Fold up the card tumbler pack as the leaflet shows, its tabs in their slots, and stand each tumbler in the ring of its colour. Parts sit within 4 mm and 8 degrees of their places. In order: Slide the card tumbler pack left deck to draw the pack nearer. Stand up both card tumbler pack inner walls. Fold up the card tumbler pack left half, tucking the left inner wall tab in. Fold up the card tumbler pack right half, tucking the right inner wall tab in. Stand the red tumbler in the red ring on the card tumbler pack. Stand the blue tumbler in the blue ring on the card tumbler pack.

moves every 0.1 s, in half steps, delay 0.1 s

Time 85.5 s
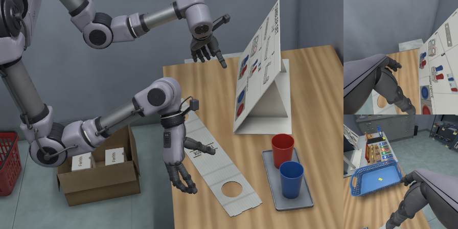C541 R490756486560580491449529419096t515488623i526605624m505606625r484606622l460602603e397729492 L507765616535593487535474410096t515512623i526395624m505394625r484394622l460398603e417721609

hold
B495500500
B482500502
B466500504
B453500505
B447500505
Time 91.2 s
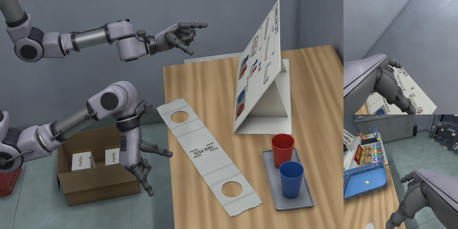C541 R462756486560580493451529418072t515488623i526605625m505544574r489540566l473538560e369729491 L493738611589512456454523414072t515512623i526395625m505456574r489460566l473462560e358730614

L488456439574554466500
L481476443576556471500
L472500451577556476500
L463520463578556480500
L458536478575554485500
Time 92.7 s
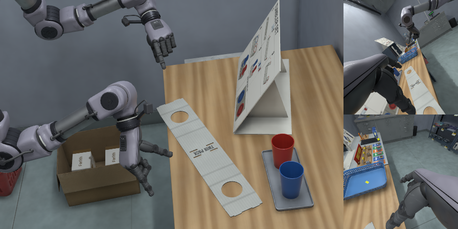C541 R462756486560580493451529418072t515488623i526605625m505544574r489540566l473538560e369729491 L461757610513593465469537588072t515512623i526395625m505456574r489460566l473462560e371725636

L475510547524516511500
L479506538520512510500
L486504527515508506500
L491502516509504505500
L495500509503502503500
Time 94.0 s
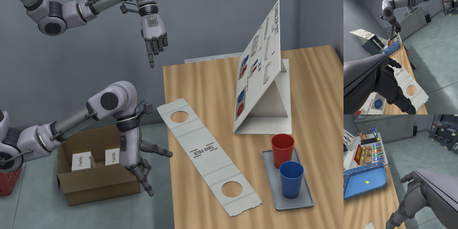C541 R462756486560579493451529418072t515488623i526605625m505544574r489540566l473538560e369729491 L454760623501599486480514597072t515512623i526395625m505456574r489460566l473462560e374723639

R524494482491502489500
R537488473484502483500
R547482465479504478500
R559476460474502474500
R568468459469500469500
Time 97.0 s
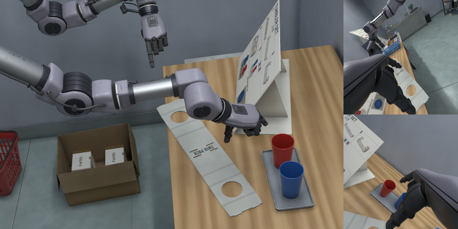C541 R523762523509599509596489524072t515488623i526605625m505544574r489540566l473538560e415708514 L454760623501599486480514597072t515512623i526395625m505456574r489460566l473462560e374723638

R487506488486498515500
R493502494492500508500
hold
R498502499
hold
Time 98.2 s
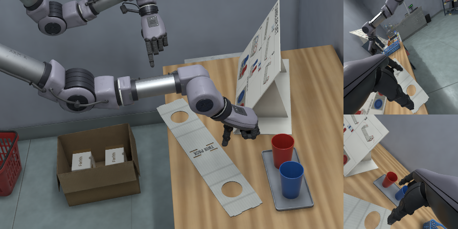C541 R519763520500600500597500525056t515498626i525595627m505544573r489540565l473538559e417706515 L454760623501599486480514597056t515503626i525406628m505456573r489460565l473463559e374723639

Rt500496499i500504499m500500501r500500501l500500501 Lt500500501i501495499r500499501
Rt500499499i501503499m500500501r500500501l500500501 Lt500494501i500502500m500500498r500499499l500500499
Rt500508500i500493500m500500499r500500499l500500499 Lt500501499i500498499m500500501r500500501l500500501
Rt500496498i501506498m500501500r500500501l500500501 Lt500501500i500499500m500500501r500501500l500500501
Rt500494498i501509497m500500501l500500501 Lt500492501i500507501m500500499r500500499l500500499
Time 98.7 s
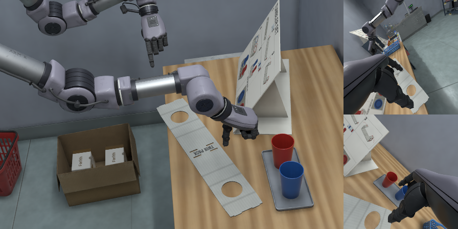C541 R520763520500600500597500525049t515502626i524589629m505543573r489540565l473538559e417706515 L454760623501599486480514597055t515501626i525405627m505456573r489459565l473463559e374723639

Ri501512497 Lt500503499i500500499m500500501r500500501l500500499
Ri501506498 Lm500500501r500500501l500500501
Rt500499500i501505498 Lm500500501l500500501
hold
Rt500509502i500501500m500500499r500500499l500500499 Li500499500
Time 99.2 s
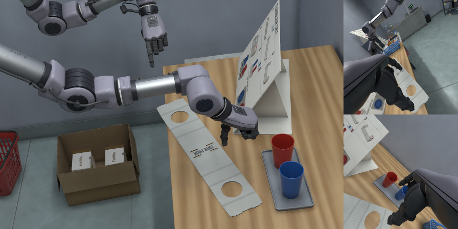C541 R520763520500600500597500525057t515496624i525594628m505543574r489540566l473538560e417706515 L454760623501599486480514597061t515506624i525402626m505456574r489460566l473463560e374723639

Rt500521502i499488502m500500497r500500497l500500497
Rt500498500i501506498m500501500r500500499l500500501
Ri501507497m500500501r500500501l500500501
Ri501509497
Rt500503500i500499501
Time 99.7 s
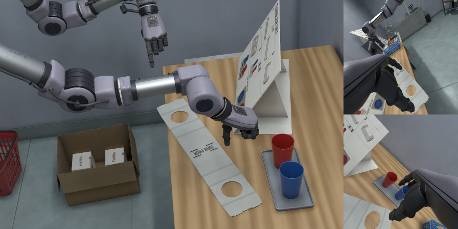C541 R520763520500600500597500525054t515500625i525595627m505544574r489540565l473538559e417706515 L454760623501599486480514597063t515506624i525401626m505456574r489460566l473463560e374723639

Rt500517501i499487503m500500497r500500497l500500497 Lt500498500i500502500
Rt500500499i500497499m500500501r500500501l500500501 Lt500495501i500504501r500500499
Rt500495499i500504498m500500501r500500501l500500501 Lt500498500i500501500r500500499
Ri501506498 Lr500499500
Rt500504500i500499500 Lt500499500i500500499r500500501
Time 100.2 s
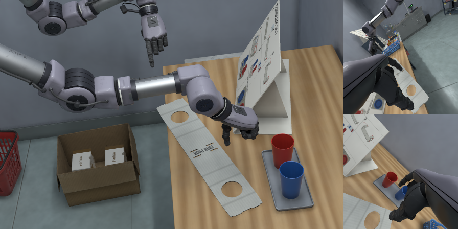C541 R520763520500600500597500525051t515502625i525593626m505543574r489540566l473538559e417706515 L454760623501599486480514597058t515503625i525404626m505456574r489460566l473463560e374723639

Rt501516500i499487501m500500497r500500497l500500498 Lt500498500i500501500
Rt500501500i500499500m500501500r500500499l500499500 Lt500492501i499507501m500500499r500500499l500500499
Rt500499500i500500499m500500501r500500501l500500501 Lt500499500i500501500m500501500r500500499l500499500
Rt500495498i501504499l500500501 Lt500500499i500501500m500500501l500500501
Ri500498498r500500501 Lt500500499i500499500m500500501l500500501
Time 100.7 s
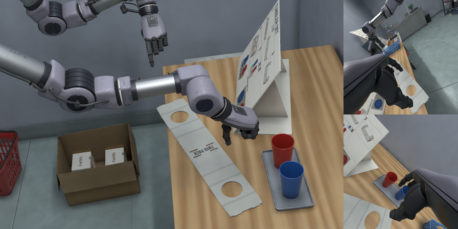C541 R520763520500600500597500525046t515506625i524590626m505544574r489540565l473537559e417706515 L454760623501599486480514597052t515499625i525408626m505457574r489460566l473462559e374723639

Rt500505499i500495500m500500499r500500499l500500499 Lt500493501i499507501m500500498r500500499l500500499
Rt500499500i500499500m500501500r500500499l500500499 Lt500499501i500500499m500500499r500500501l500500499
Rt500503500i500496500m500500499 Lt500499500i500498499r500500501
Rt500509500i499490500m500500498r500500498l500500499 Li500499499m500500501
Rt500500496i500499496m500499500r500500501l500500501 Lt500497500i500505501
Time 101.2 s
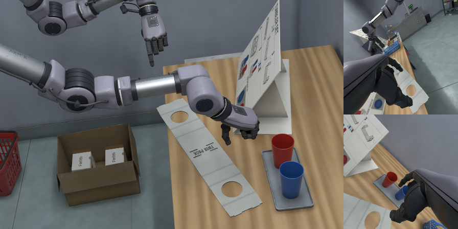C541 R520763520500600500597500525044t515506624i524587625m505544574r489540565l473537559e417706515 L454760623501599486480514597050t515497625i525408626m505457573r489460566l473462559e374723639

Rt500502500i500498500r500500501l500500501 Lt500501500i500502500
Rt500509500i499491499m500500498r500500498l500501498 Lt500501500
Rt500498499i500503500m500500501r500500501l500500501
Rt500503498i500498498m500500499r500500499l500500499
Rt501507498i500494498m500500497r500501498l500500498
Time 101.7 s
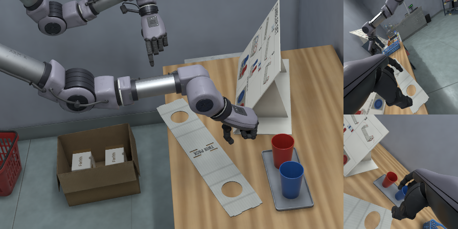C541 R520763520500600500597500525030t515515623i523578624m505543572r489540564l473538558e417706515 L454760623501599486480514597049t515497625i524410625m505457574r489460566l473462559e374723639

Rt500494498i501505498m500500501r500500501l500500501 Lt500499500i500502499
Rt500494494i501506494l500500502 Li500503500
Rt500499500i500501499m500500502r500500501l500500501 Lt500493500i499508500m500500499r500500499l500500499
Rt500496500i500503499m500501501r500500501l500500501 Lt500499498i500500499m500499500r500501500l500500501
Rt500500496i500500496 Lt500497500i500503499m500500499r500500499l500500501
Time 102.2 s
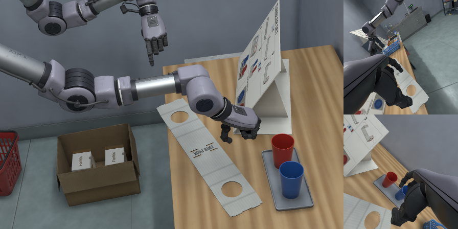C541 R520763520500600500597500525035t516512618i524582619m505543574r489540566l473538559e417706515 L454760623501599486480514597045t515495625i524414625m505457574r489460566l473462559e374723639

Rt500499494i500499493 Lt500503499i500497498m500500501r500500501
Rt500502494 Lt500499497i500500499
Rt500504500i500496499m500500499r500500499l500500499 Lt500492499i499506500m500500499r500500499l500500499
Rt500500499i500500499m500499500r500500499 Lt500501498i500500498m500500499r500500499l500500499
Rt500500499i500501500r500501500 Lt500499500i500501499
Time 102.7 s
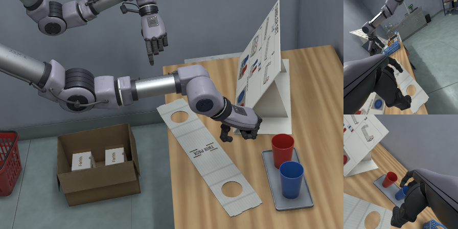C541 R520763520500600500597500525033t516513613i524579614m505544574r489540566l473538560e417706515 L454760623501599486480514597040t515491622i524416623m505456574r489460566l473462560e374723639

Rt500499498i500500498m500500501r500500501 Lt501494499i500505499m500500498r500500498l500500498
Rt500501498i500500499 L502500501t500500496i500500496m500500501r500500501l500500501
Rt500504500i500495499m500500499r500500499 Lt500498500i500502500m500500501r500500501l500500501
Rt500501498i500499498m500500499r500500499 Lt500491499i499509499m500500498r500499499l500500499
Rt500501500i500499500 Lt500502497i500498498m500500501r500500501l500500501
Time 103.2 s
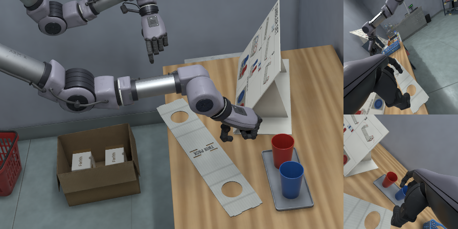C541 R520763520500600500597500525031t516514612i524578612m505543574r489540566l473538559e417706515 L454760623501599486480514597037t515489620i524418620m505456574r489460566l473462559e374723639

Rt500505499i500496499m500500498r500500499l500500499 Lt500500499i500500499m500500501r500501500l500501500
Rt500500499i500501500m500500501r500500501l500500501 Lt500495499i500505499m500500498r500500498l500500498
Rt500502499i500498498m500500499r500500499l500500499 Lt500504500i500497500m500500501r500500501l500500501
Rt500497498m500500501r500500501l500500501 Lt500500499i500500499m500500499r500499500l500499500
Rt500501498 Lt500510500i501492498m500500502r500500502l500500502
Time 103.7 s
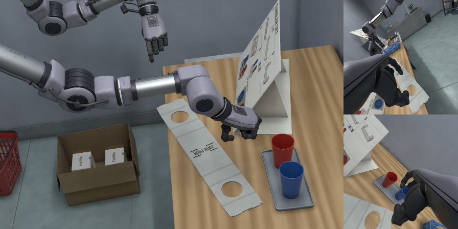C541 R520763520500600500597500525027t516517610i524576611m505543574r489540565l473538559e417706515 L454760623501599486480514597028t515483619i523424620m505457572r489460564l473463558e374723638

Rt500501500i500497499 Lt500503496i500498496
Rt500505499i500494498m500500498r500500497l500500498 Lt500498500i500502500m500500501r500501500l500501500
Rt500501499i500501500m500500501r500499500l500500499 Lt501486498i499513497m500500497r500500497l500500498
Rm500500501r500500501l500500501 Lt500500497i500499498m500500501r500500501l500499500
Rl500500501 Lt500498499i500501499m500500499r500499500l500499500
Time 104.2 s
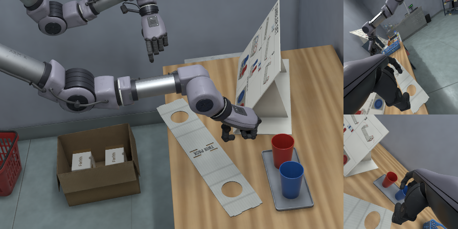C541 R520763520500600500597500525022t516520608i523571608m505543573r489540564l473538558e417706515 L454760623501599486480514597030t516485618i523424617m505456573r489460565l473463559e374723638

Lt500508499i501492500m500500502r500500502l500500501
Rt500502500i500499500 Lt500502500i500499500r500500501
Lt500496499i500504498m500500499r500500498l500500499
Rt500506499i500495499m500500498r500500498l500500499 L500500500502500501500t500500496i500500497m500500501r500500499l500500501
Rt500501500i500498500m500501500r500500499l500500501 Lt500498499i500501499m500500499l500500499
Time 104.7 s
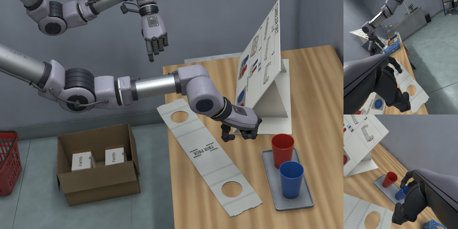C541 R520763520500600500597500525024t516520608i523574609m505543574r489540566l473538559e417706515 L454760623501599486480514597032t516486615i524422615m505457574r489460566l473462559e374723638

Rt500503500i500497500m500500499l500500499 Lt500493498i500506498m500500497r500500498l500500498
Rt500499501i500501501m500500501r500500501l500500501 Lt500501500i500499500m500500501r500500501l500500501
Lt500498499i500501499m500500501r500499500l500499500
Lt500505498i501494500m500500502r500500502l500500501
R500506500e500506500 L500506500e498506499
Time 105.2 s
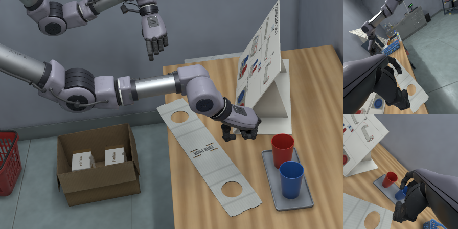C541 R520763520500600500597500525020t516522608i523571609m505544574r489540566l473538560e417706515 L454760623501599487480513597028t516483613i523424613m505457574r489460565l473462559e374723638

R500516500e500516500 L500516500e498518499
R500528500e500528500 L498530499i500499500e498530499
R500538500e500538500 L500540500e498538499
R500548500e502540501 L500548500e500542500
R500554500e502540501 L500552500e499544498
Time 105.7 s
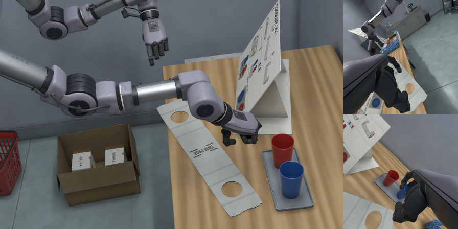C541 R520769520500600500597500525021t516522609i523572610m505544574r489540566l473538560e417711515 L454766623501599487480513597033t516486611i524420612m505457574r489460566l473462559e374729638

R500548500e502542501 L500548500e498544499
R500542500e500544500 L500544500e500544500
R500540500e500542500 L500540500e499542502
R500544500e500540500 L500542500e498542499
R500540500e500540500 L500540500e499542502
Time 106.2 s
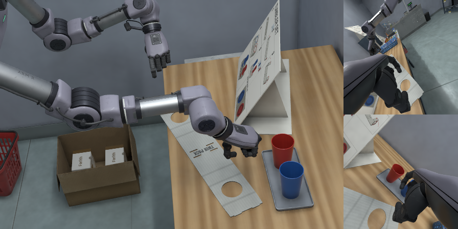C541 R520781520500600500597500525021t516522609i523572610m505544574r489540566l473538560e417722515 L454778623501599487480513597033t516486611i524420612m505457574r489460566l473462559e374740638

R500540500e500542500 L500542500e499542502
R500544500e500544500 L500544500e499544502
R500544500e500544500 L500544500e500544500
R500542500e500542500 L500542500e499544502
R500540500e500544500 L500542500e499544502
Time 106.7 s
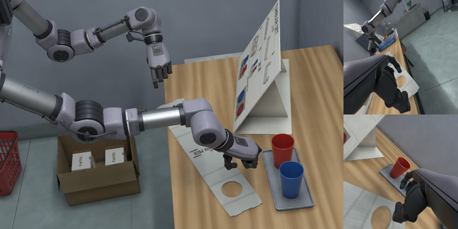C541 R519793520500600500597500525021t516522609i523572610m505544574r489540566l473538560e417733515 L454790623501599487480513597033t516486611i524420612m505457574r489460566l473462559e374751638

R500542500e500542500 L500542500e498542501
R500542500e500542500 L500542500e499542502
R500540500e500542500 L500540500e499542502
R500540500e500542500 L500540500e499542502
R500538500e500542500 L500536500e499542502
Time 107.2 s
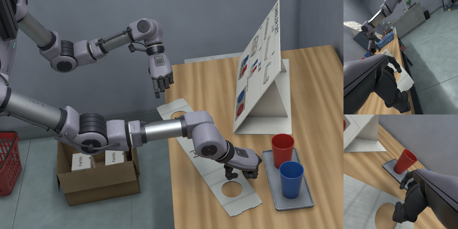C541 R520804520500600500597500525021t516522609i523572610m505544574r489540566l473538560e417744515 L454801623501599487480513597033t516486611i524420612m505457574r489460566l473462559e374763638

R500528500e500542500 L500528500e499540504
R500516500e500526500 L500516500e499526504
hold
hold
R504516501
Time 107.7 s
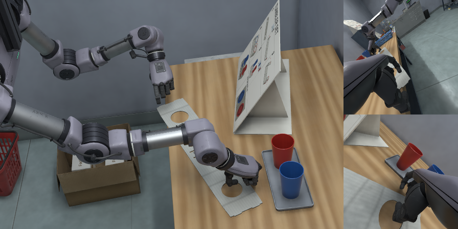C541 R519810520500600500597500525021t516522609i523572610m505544574r489540566l473538560e417753515 L454807623501599487480513597033t516486611i524420612m505457574r489460566l473462559e374770638

R506532500
R504534499
R502524501
R500514500
L500500500
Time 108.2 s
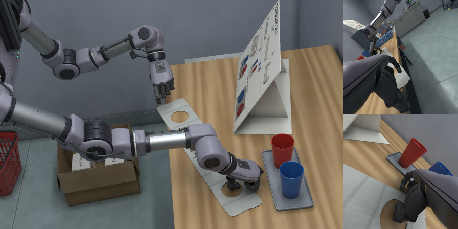C541 R521815520500600500597500525020t516522608i523571609m505544574r489540566l473538560e419750515 L454807623501599487480513597033t516486611i524420612m505457574r489460566l473462559e374770638

Rt499499501
hold
Rt499501501i500500501
Rt500505501i500496501
Rt499509501i499493501
Rt500501501i500500501l500500499
Rt500503499i500498499m500500498r500500499l500500498
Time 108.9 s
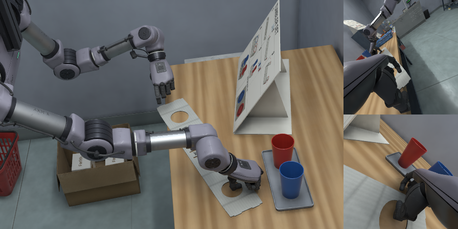C541 R521815520500600500597499525013t515526608i523566609m505544574r489540566l473538560e419750515 L454807623501599487480513597033t516486611i524420612m505457574r489460566l473462559e374770638

Rt501503499i500498499m500500497r500500497l500500497
Rm500500497
Rt501504500i500496500m500500497r500500497l500500498
R495508503t500504500m500500497r500500497l500500498
R495500503t500502501i500498501m500500497l500500498
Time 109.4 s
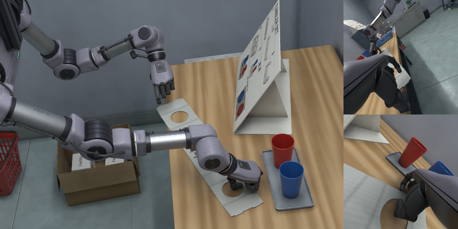C541 R521815520500600500597500525010t516529606i522564608m505544570r489540562l473538556e419750515 L454807623501599487480513597033t516486611i524420612m505457574r489460566l473462559e374770638

R489494501r500501498l500501498
R466494495500508500500t500503500i500497500
R441496488498518499500t501504499i500496499
R418500481500524500500t501505498i500495498
R407500476500526500500t501506498i500494498m500500499r500500499
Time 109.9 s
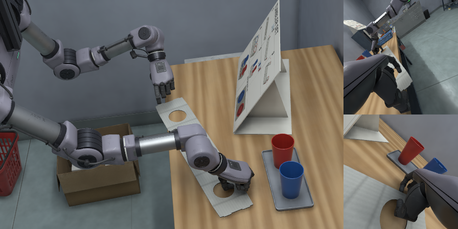C541 R512814518501600500598500517009t516529608i522563609m505544568r488541560l473539554e411758515 L454807623501599487480513597033t516486611i524420612m505457574r489460566l473462559e374770638

R399500474499528502500t501507498i500494497m500501498l500501499
R401500475499528502500t501508498i500493497m500501498r500501498l500501498
R403500475500526500500t501509497i499492496m500501498
R407500476500526500500m500500498r500501498l500501498
R440502485499516502500
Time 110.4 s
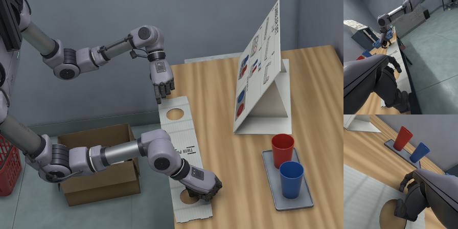C541 R487814512501600500600499493009t515529609i522563609m505545565r488542558l472539552e384772517 L454807623500599486480513597033t516486611i524420612m505457574r489460566l473462559e374770638

R477500494
R501498498
hold
Rt501509496m500501499r500501499
hold
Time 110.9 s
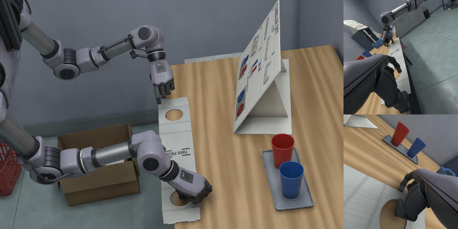C541 R482814511500600500599500488009t515530609i522563609m505545564r488543557l472540551e377774518 L454807623501599487480513597033t516486611i524420612m505457574r489460566l473462559e374770638

Rt501505498i500496498
R502504501t500500501i500499500m500499501r500499501
R500506500t500499500i500501500
hold
Rt500498500i500502500
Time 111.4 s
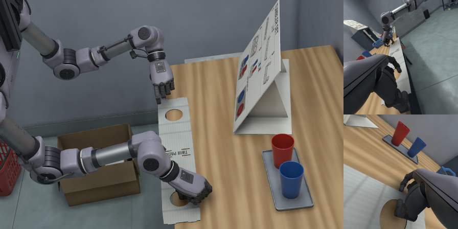C541 R482815511500600500599500488010t515529609i522564609m505544564r488542557l472540551e377774518 L454807623501599487480513597033t516486611i524420612m505457574r489460566l473462559e374770638

Rt500498500i500502500
Rt500496500i500503500
Rt500496500
hold
Rt500499500
Rt500497500i500503500m500500502r500499502l500499502
R500498500t500498500m500499505r500499505l500499504
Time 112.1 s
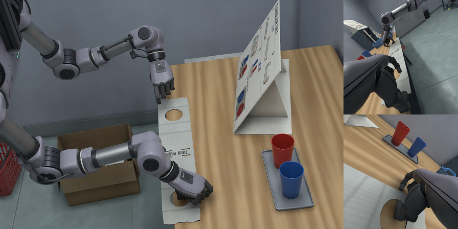C541 R482815511500600499599500488016t515525608i523567609m505544564r488542557l472540551e377774518 L454807623501599487480513597033t516486611i524420612m505457574r489460566l473462559e374770638

R500482500m500500506r500498506l500499504
R500456500m500500506r500499505l500499504
R493454494502482499500t500498500i500502500m500500505r500499504l500499504
R479476480505448497500l500499503
R466496466505422495500t500497500i500503500m500500502r500500502l500499502
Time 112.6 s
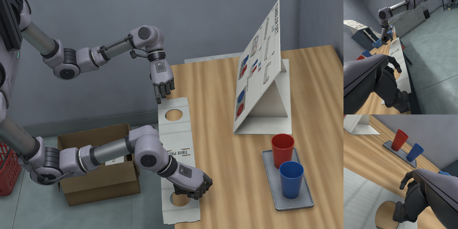C541 R481807510501600501600499497020t515522608i523571610m505544573r489540565l473538558e378774517 L454807624501599487480513597033t516486611i524420612m505457574r489460566l473462559e374770638

R461502460505412495500t500497500i500503500
R463500463507410496500t500497500i500503500
R464500465507410496500t500497500i500503500
R463500463510410494500
R463502463509412496500t500497500i500503500
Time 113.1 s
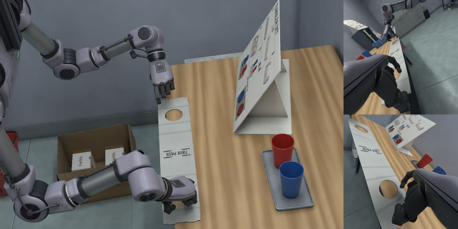C541 R471807501503600506572494569027t515517608i524576610m505544574r489540566l473537559e374774485 L454807623501599487480513597033t516486611i524420612m505457574r489460566l473462559e374770638

R463500463509410496500
R466500466509412496500t500497503i500503503
R473500472507430496500
R487500486504466499500
hold
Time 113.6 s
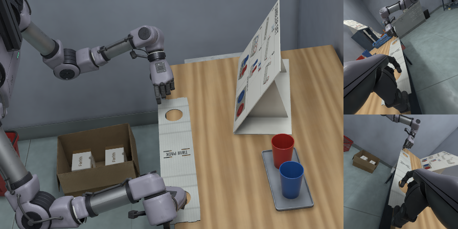C541 R463808493501599513510487599033t515514611i524580612m505544574r489540566l473537559e383765467 L454807623501599487480513597033t516486611i524420612m505457574r489460566l473462559e374770638

hold
hold
hold
R497522497508500500500 L505524505492502498500
R497540497516502502500 L510546509482502497500
R496538499522502502500 L509544507476502497500
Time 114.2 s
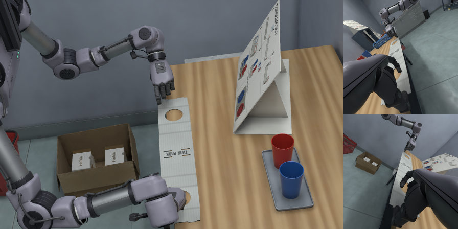C541 R462809493499599516508484598033t515514611i524580613m505544574r489540566l473537559e384765467 L454809623501599485481515597033t516486611i524420612m505457574r489460566l473462559e374770639

R501526504525500501500 L504528499475500499500
R500514515516500500500 L502514486484500500500
R499504527504500501500 L501504473496500499500
R496494528488500499500 L500494471513500499500
R498488522473500499500 L501488475527500501500
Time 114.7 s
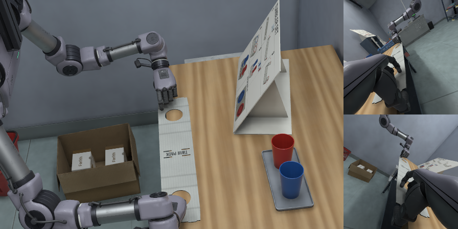C541 R462815496498595530509470595033t515514611i524580613m505544574r489540566l473537559e385765468 L456815621502595469482530593033t516486611i524420612m505457574r489460566l473462559e376769640

R500486516463500498500 L501486482537500502500
R503490513463500498500 L505488491537498502500
R514492516476498497500i500501500 L512490503525498501500
R529494523 L520494518510498501500
R543498533498498501500t500502499 L533498530504498501500
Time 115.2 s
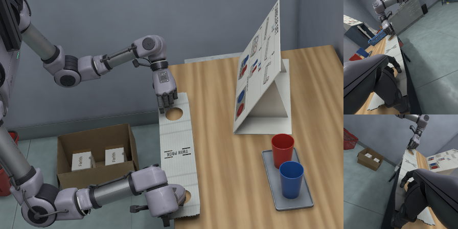C541 R463813500500600506509494599034t515512612i524578612m505544574r489540566l473537559e384769478 L456813618501600494481506598033t516487611i524421612m505457574r489460566l473462559e377771629

R553500540498498501500i500502501 L542500537
R555500540498496499500 L543500539502496501500
R551500539 L540500536i500498501
R532502526498498499500 L525500523
Ri500502502
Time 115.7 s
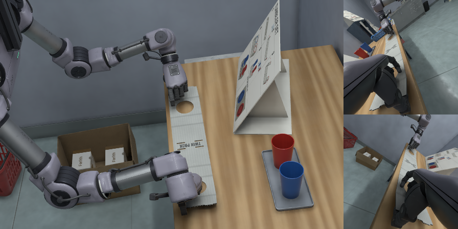C541 R475812509499600505506495600033t515513611i524579612m505544574r489540566l473537559e398766490 L466812627500600495478505597034t515487611i524421612m505457574r489460566l473462559e387766634

R499502502 Lt499498499
R498502499 Li500499501
Rt501501499
Lt500499500
L499502498i500499502
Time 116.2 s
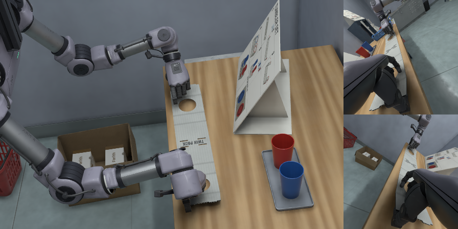C541 R477812510499600505506495600033t515513611i524579612m505544574r489540566l473537559e400765491 L468812629501600495478505597033t515486611i524421612m505457574r489460566l473462559e388765634

R499502502490500499500 L499502496510500501500
R500502506480500499500i500503501 L500502492520500501500
R500502508476500497500t500501500 L500502492524500503500t501498500i500498501
R500502508474500497500 L501502490526500503500i500497501
R500500515469500498500i500504502 L502500484531500502500
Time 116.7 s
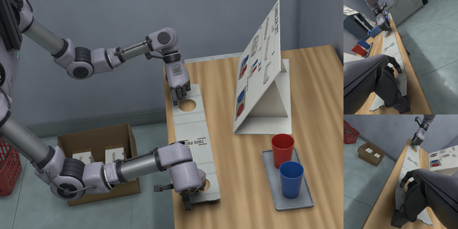C541 R477812510500600495505505600033t516513611i524578612m505544574r489540566l473537559e400766496 L468812628500600505478495597033t515487611i524423612m505457574r489460566l473462559e389766630

R498498522465500499500 L502496478535500501500i501495502
R498496529468500497500t500502500i500506503 L504494472532500503500
R497496532474500497500 L503494468526500503500t500497499i500494502
R496496536480500499500i500506502 L502496463520500501500t500496499i500494502
R496498538488500499500t500504499 L502498461512500501500i500495501
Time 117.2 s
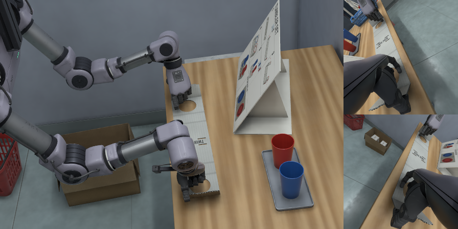C541 R477811514502595470506530595034t516512612i524579613m505544574r489540566l473537559e399766511 L468811624498595530478471593034t516488612i524421613m505457574r489460566l473462559e391766615

R496500536500500500500 L502500463500500500500
R495502534512500501500 L501500465488500499500t500496499i500496500
R495506532524500503500t500504499i501504500 L501506467476500497500
R496512530530500504500 L502510469469500498500i500499499
R498512522530500504500i500500499 L502510478469500498500t501496498i500503499
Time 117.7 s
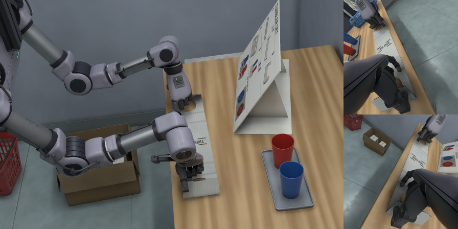C541 R477810523502597474506526596035t515513611i524583614m505544574r489540566l473537559e399766516 L469811615498597526478475594036t515487611i524417613m505457574r489460566l473462559e391766610

R498510516529500502500i500499499 L501508488471500498500i500504499
R497510510529500502500i500498499 L499510496474500497500
R496510505526500503500i500497499 L497508495476500497500
R499506502516500502500t500501500 L499506496484500498500t500501501
R498504499 L499500502
